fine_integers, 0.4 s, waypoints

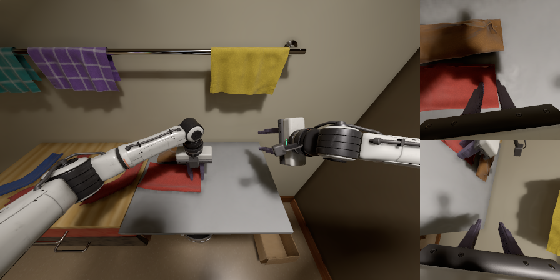R 546 -199 948, 74 20 -64, 64 6 76, 50. L 502 58 774, 0 0 -100, 1 -100 0, 34. Base. Head 0 42. Camera 153 0 1303, 74 0 -67, 0 -100 0
54629,-19892,94774,16109,18850,9628,5024,50229,5761,77386,31385,212,-39,3445,0,0,0,16,7329

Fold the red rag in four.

54690,-19888,94719,16117,18858,9621,5024,50227,5866,76992,31359,192,-78,2640,1,0,-2,8,7327
